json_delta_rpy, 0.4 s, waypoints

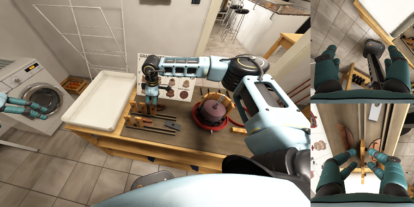R 491 -96 1008, 0 0 -100, -91 42 0, 25, tips 19 -21 131, 19 21 131, -19 21 131, -19 -21 131. L 401 381 1151, 0 0 -100, 27 -96 0, 112, tips 19 66 131, 19 -66 131, -19 -66 131, -19 66 131. Base. Camera 127 -17 1461, 60 -15 -79, -25 -97 0

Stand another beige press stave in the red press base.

{"right": {"position": {"x": -0.5, "y": -2.0, "z": -31.7}, "grip": 0.16, "thumb": {"thumb_x": 0.0, "thumb_y": 2.5, "thumb_z": 0.0}, "index": {"index_x": 0.0, "index_y": -4.0, "index_z": -0.5}, "middle": {"middle_x": 0.0, "middle_y": -4.0, "middle_z": -0.5}, "ring": {"ring_x": 0.0, "ring_y": 4.0, "ring_z": -0.5}}, "left": {"position": {"x": -0.1, "y": -0.2, "z": 0.1}}, "base": {"forward": 0.1, "left": 0.1, "turn_left": 0.0}}
